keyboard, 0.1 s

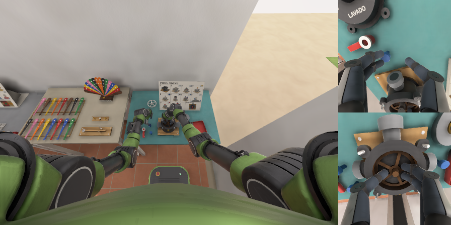R -10 948 441, 6 100 0, 100 -6 1, 28, tips 0 -23 145, 12 22 147, -12 22 146. L -182 964 466, -2 100 -5, 42 5 91, 45, tips 0 32 145, 12 -31 146, -12 -31 147. Base. Head 0 60. Camera 1819, 0 87 50, 100 0 0

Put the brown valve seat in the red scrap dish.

R> x10 thumb 0 2 0 index 0 -3 0 middle 0 -3 0 L> x1
